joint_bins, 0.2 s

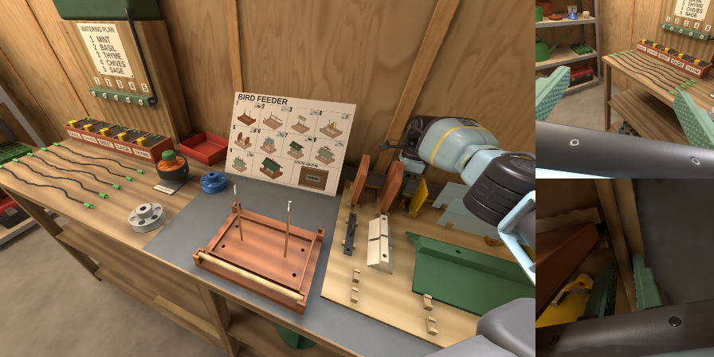R joints 107 45 -83 25 -90 94 -71, 563 -584 29, -11 10 -99, 76 -63 -15, 19. L joints 7 40 90 140 -101 77 -6, 285 556 343, 98 19 -9, 17 -97 -16, 110. Torso joints 422. Base. Head -16 38. Camera 189 -24 482, 76 -22 -62, -28 -96 0

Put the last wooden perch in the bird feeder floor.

126 128 128 129 128 126 128 44 128 128 128 128 128 128 128 255 128 128 128 128 128 128
